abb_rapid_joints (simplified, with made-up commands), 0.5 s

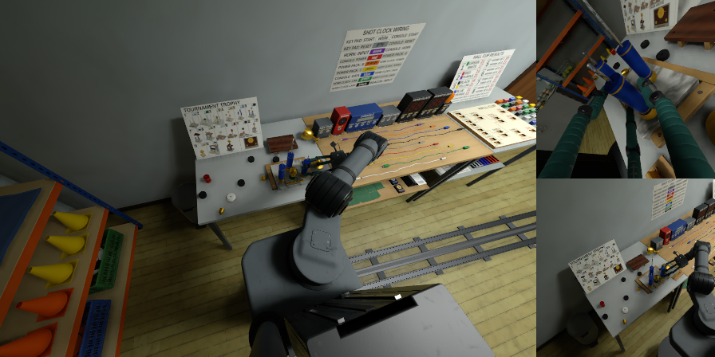R joints 33 27 88 59 6 113 -14, 496 -204 861, 28 89 -35, 96 -30 0, 62. Torso joints 791. Base. Head -17 56. Camera 8 148 1613, 53 -16 -83, -29 -96 0
MoveAbsJ [33.0,26.9,88.4,59.0,6.4,113.3,-14.1], v10, fine, tool0;
g_MoveTo 62.1;
Set_torso [791.1];
Set_base [0.0,0.0,0.0];
Set_head [-17.0,56.2];

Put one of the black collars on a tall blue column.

MoveAbsJ [41.1,21.2,81.5,56.0,-2.1,125.9,-15.6], v200, fine, tool0;
